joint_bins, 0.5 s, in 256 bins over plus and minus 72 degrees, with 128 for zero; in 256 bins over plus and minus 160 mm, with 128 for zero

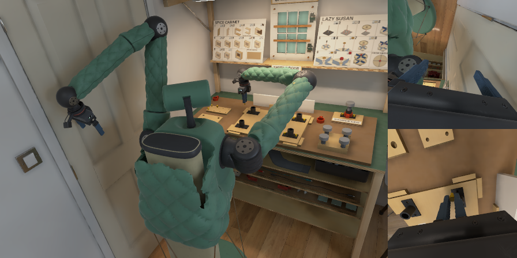R joints 109 22 -108 87 -72 81 -23, 846 -2 135, 0 0 -100, 99 -12 0, 12. L joints 158 -3 24 134 20 84 13, -120 425 426, 33 12 -94, 6 99 15, 110. Torso joints 574. Base. Camera -825 -529 991, 74 44 -51, 43 -89 -14

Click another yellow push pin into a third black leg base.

127 140 125 134 125 126 121 0 128 128 128 128 128 128 128 255 128 128 128 128
